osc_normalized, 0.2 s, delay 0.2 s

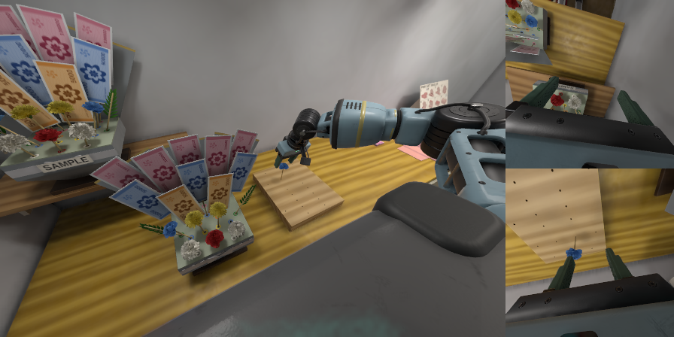R 507 -379 220, 33 3 -94, -2 100 2, 58. L 500 359 571, 0 1 -100, 1 100 1, 110. Base. Head -26 41. Camera 88 -37 649, 68 -33 -66, -43 -90 0

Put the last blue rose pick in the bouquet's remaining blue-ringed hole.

[0.091, -0.097, -0.100, 0.000, 0.000, 0.000, -0.06, 0.000, 0.000, 0.000, 0.000, 0.000, 0.000, -1.00, 0.000, 0.000, 0.000, 0.000, 0.000]
